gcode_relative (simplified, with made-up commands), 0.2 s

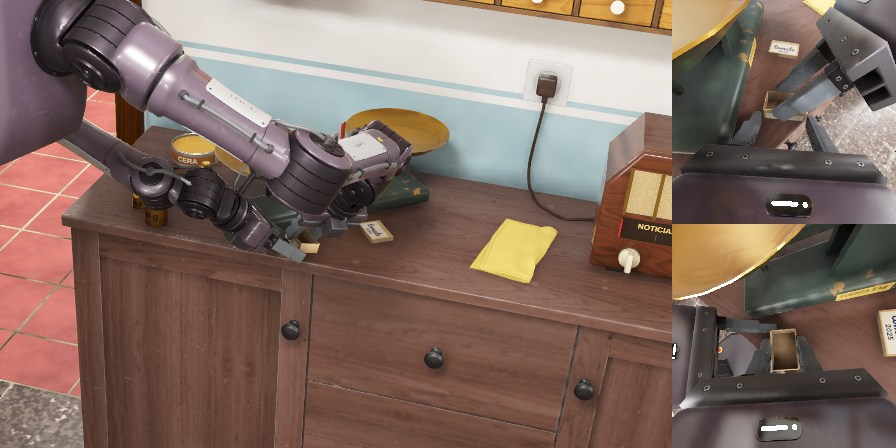R 483 -270 37, 14 63 -76, 85 -48 -24, 37. L 457 -256 19, 68 -38 -63, -49 -87 0, 64. Camera -918 -1198 1010, 74 46 -49, 55 -83 6

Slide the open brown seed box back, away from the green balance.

T1 G91 G1 X0.0 Y0.0 Z0.0 A0.0 B0.0 C0.0 S35.1
T2 G91 G1 X0.0 Y0.0 Z0.0 A0.0 B0.0 C0.0 S75.4
